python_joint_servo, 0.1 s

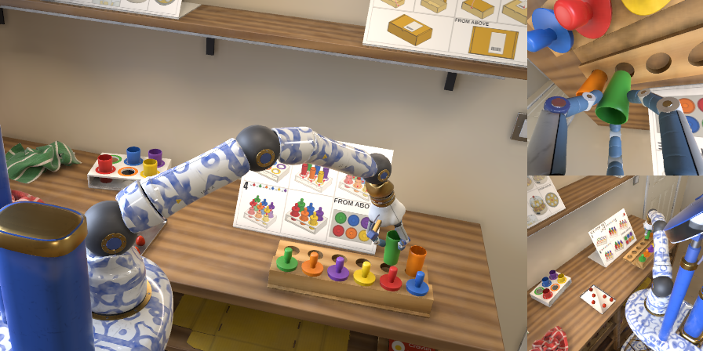R joints 54 59 1 54 -1 42 -95, 492 -580 115, 26 -33 -91, 75 66 -3, 40, tips 0 -29 146, 24 14 146, -24 14 146. Torso joints 582. Base. Camera -799 -467 957, 86 17 -48, 23 -97 8
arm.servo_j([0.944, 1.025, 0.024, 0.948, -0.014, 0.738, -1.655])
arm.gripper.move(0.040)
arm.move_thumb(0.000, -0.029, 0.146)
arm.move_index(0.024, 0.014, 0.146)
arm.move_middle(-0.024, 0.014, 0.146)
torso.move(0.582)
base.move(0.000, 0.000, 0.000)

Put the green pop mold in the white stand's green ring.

arm.servo_j([0.944, 1.021, 0.024, 0.936, -0.015, 0.757, -1.655])
arm.gripper.move(0.026)
arm.move_thumb(0.000, -0.020, 0.142)
arm.move_index(0.011, 0.007, 0.140)
arm.move_middle(-0.013, 0.008, 0.141)
